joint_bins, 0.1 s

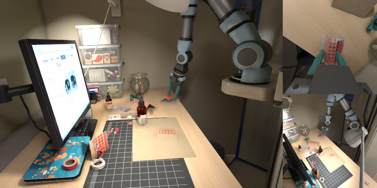R joints 88 31 -3 143 -11 -13 -82, 154 -525 39, 1 -32 -95, 3 -95 32, 39. Torso joints 614. Camera 953 98 387, -63 -71 -31, -74 68 -5

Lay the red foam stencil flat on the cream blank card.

127 131 127 129 128 125 128 119 128
